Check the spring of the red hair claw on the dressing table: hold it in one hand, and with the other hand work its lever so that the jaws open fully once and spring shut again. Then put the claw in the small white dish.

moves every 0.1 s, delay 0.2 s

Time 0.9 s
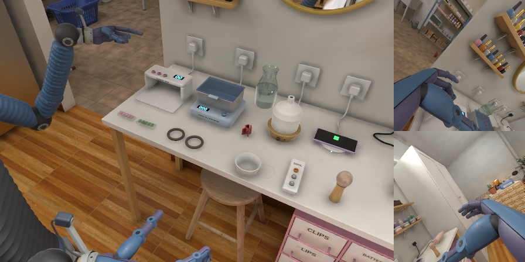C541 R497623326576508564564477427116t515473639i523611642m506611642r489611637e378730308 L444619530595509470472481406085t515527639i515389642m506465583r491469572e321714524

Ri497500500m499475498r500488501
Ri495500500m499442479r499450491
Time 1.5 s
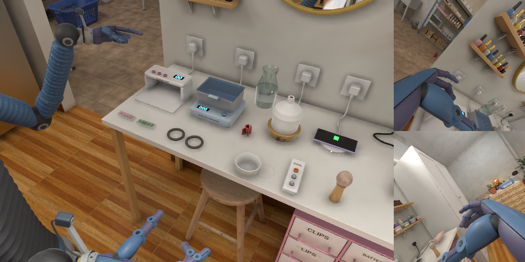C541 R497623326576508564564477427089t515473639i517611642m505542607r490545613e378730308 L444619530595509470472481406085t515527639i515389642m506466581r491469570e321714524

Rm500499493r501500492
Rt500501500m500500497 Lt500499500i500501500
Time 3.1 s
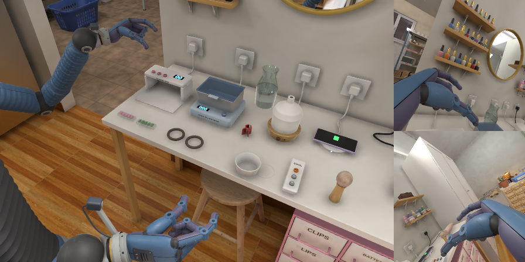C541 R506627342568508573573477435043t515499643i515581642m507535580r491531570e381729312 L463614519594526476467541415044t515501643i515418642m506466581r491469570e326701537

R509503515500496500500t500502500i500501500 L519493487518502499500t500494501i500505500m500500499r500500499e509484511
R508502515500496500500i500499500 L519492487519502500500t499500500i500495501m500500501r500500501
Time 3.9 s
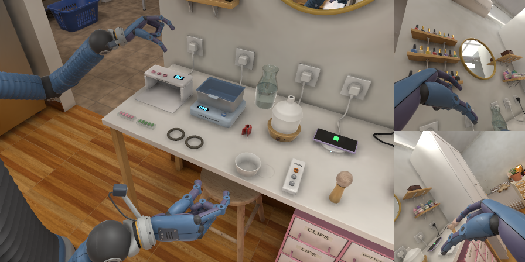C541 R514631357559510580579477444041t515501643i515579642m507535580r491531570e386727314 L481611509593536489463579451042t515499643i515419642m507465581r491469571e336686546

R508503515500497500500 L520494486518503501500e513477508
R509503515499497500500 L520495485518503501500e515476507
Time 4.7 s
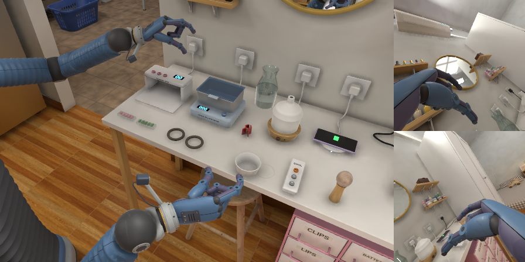C541 R522635372550511586585476454043t515500643i515582642m507535580r491531571e392723315 L500609498591542504458591506042t515499643i515419642m507465581r491469571e349662554

R509503515500496500500e509494496 L524499483517505506500
R509502514500496500500 L525501482516505508500
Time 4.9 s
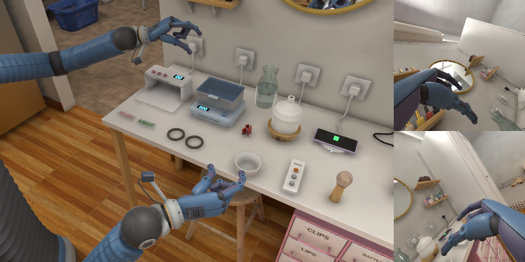C541 R523636376548511587586476456043t515500643i515582642m507535580r491531571e394722316 L505609495590544507456588519042t515499643i515419642m507465581r491469571e353654555

R509503515500496501500 L526503481515505510500
R509503515500497500500 L528505480513506512500e526447496
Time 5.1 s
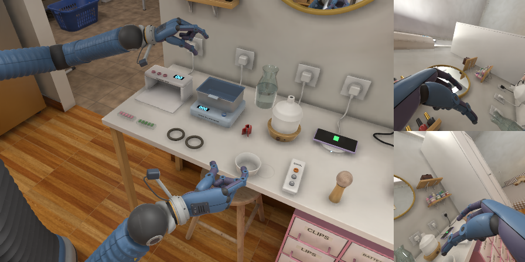C541 R525637380545511589588476458043t515500643i515582642m507535580r491531571e396721315 L511609492588547510453582531042t515499643i515419642m507465581r491469571e358645555

R508502515500497500500 L528506480511506514500e528443492
R508502516499496500500 L527507480509505516500
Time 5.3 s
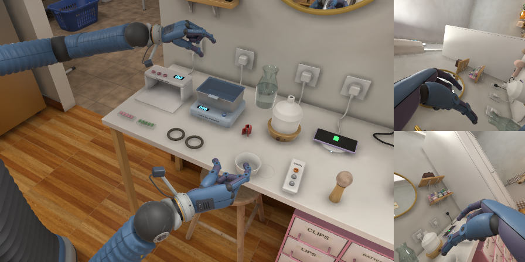C541 R527638382543511590589477460043t515500643i515582642m507535580r491531571e397720315 L515611489585550512449577539042t515499643i515419642m507465581r491469571e360640555

R509503515499496500500 L525509481506504517500
R509503515500497500500 L523510483503503518500
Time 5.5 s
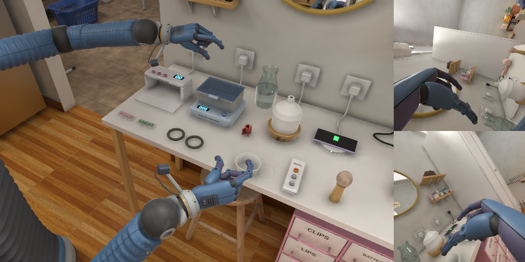C541 R529639386541511590590477462043t515500643i515582642m507535580r491531571e398719316 L521613485581557513444568548042t515499643i515419642m507465581r491469571e365628554

R508503516500497500500 L521511485500502519500
R508502516500496501500 L518511486498502519500
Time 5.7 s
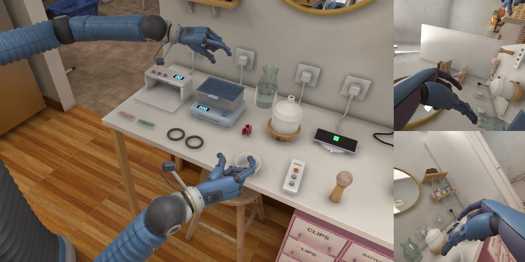C541 R531640389538512592591476465043t515500643i515582642m507535580r491531571e400718315 L527616482574566514438558553042t515499643i515419642m507465581r491469571e371618551

R509502515500496500500 L517512487496501519500
R509502515500496500500 L517513487496500519500
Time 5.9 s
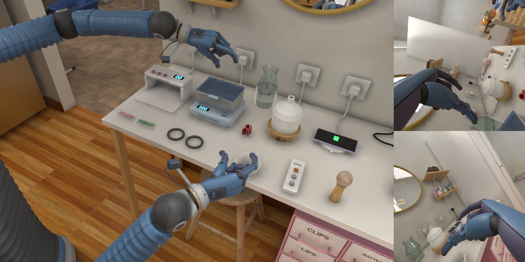C541 R533641394536512593592477468043t515500643i515582642m507535580r491531571e403716317 L532620478561578513430546554042t515499643i515419642m507465581r491469571e380608544

R509503516500497500500 L518514487497501519500e534492464
R508503516499497500500 L519514486497501518500e534495461
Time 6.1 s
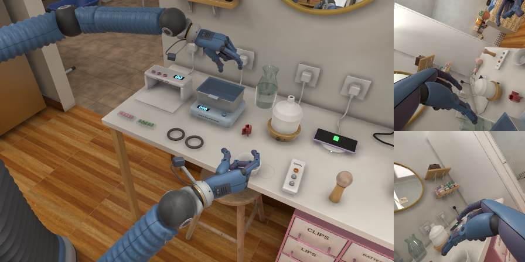C541 R534642397533512594593477470043t515500643i515582642m507535580r491531571e404715317 L534623476553584511426540553042t515499643i515419642m507465581r491469571e383607541

R508502516499496500500 L519515486496500518500e535500457
R508502516500496500500 L519520487496500519500e537504451
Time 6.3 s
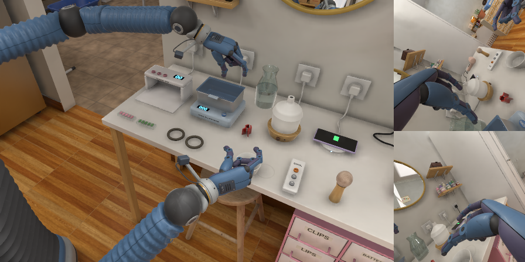C541 R536643400531512594593477472043t515500643i515582642m507535580r491531571e406713317 L538627473541591508421530553042t515499643i515419642m507465581r491469571e389604534

R509503517500496500500 L521524486497501518500
R509502516500497500500 L522531485497501517500
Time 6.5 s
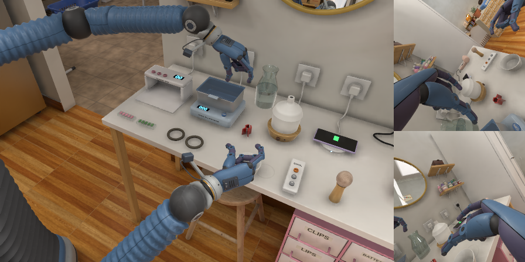C541 R538644404528513595594477475043t515500643i515582642m507535580r491531571e408712317 L541631470528596506418521553042t515499643i515419642m507465581r491469571e396604526

R508502516500497500500 L520539486498500513500
R508502517500496501500 L516546489499500508500
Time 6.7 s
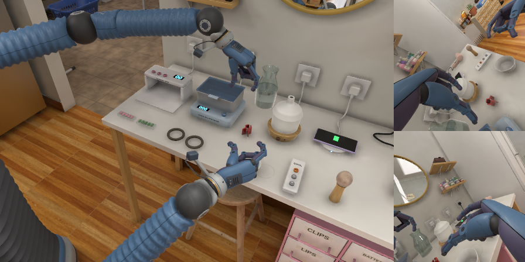C541 R540645407525513596595477478043t515500643i515582642m507535580r491531571e411710318 L545636468515599503416511553042t515499643i515419642m507465581r491469571e403604516

R507501516499497500500 L511546492500500504500
R506501513499497500500 L507540495e511520473
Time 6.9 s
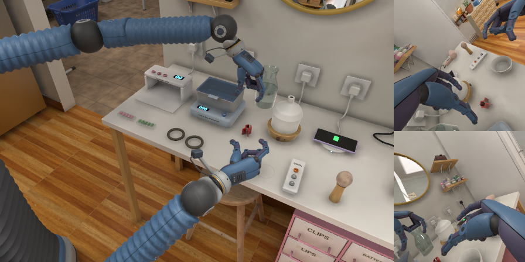C541 R542646411523513596595477480043t515500643i515582642m507535580r491531571e413708318 L549645464504600500415503553042t515499643i515419642m507465581r491469571e410607504

R504500511 L504532497e507516481
R503499508500499500500 L502522499
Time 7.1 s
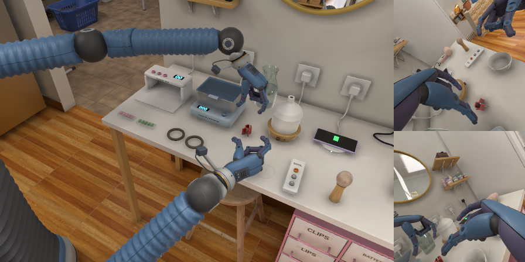C541 R544647414521513597596477483043t515500643i515582642m507535580r491531571e415706319 L552655462500600500415500553042t515499643i515419642m507465581r491469571e413612497

R501500506500499500500 L500514498
hold
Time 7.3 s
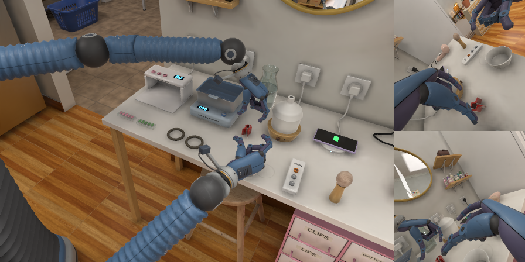C541 R545647417519514597596477485043t515500643i515582642m507535580r491531571e416704319 L554662462500600500415499553042t515499643i515419642m507465581r491469571e414615495

L499498500
R499498500
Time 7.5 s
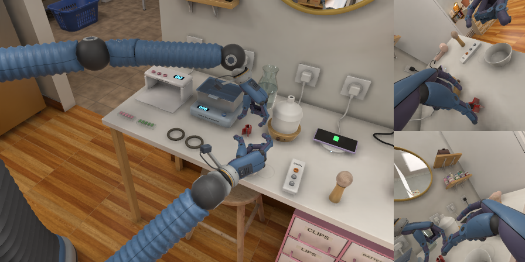C541 R546648418518514597596477485043t515500643i515582642m507535580r491531571e417704320 L554667461500600500415500553042t515499643i515419642m507465581r491469571e414617494

Lt500501499
L496503501t500498500i500504500
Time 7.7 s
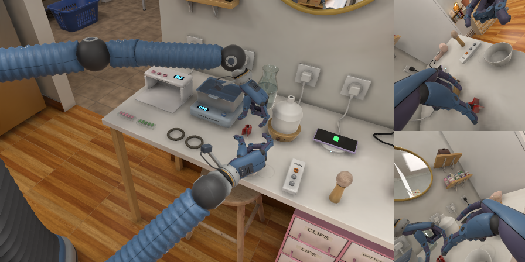C541 R546647418518514597596477485043t515500643i515582642m507535580r491531571e417704320 L554666461500600500415500553042t515499643i515419642m507465581r491469571e414617493

L494510502t500496500i500505500
L493516503t500495501i500505500
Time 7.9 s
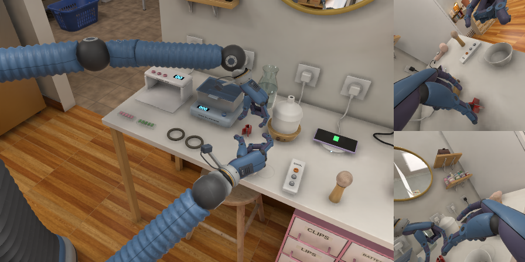C541 R546647418518514597596477485043t515500643i515582642m507535580r491531571e417704320 L554667461500600500415500553043t515500643i515419642m507465581r491469571e414618494

L494517501t500495501i500505500
L496514501499500500500t500495501i500505500
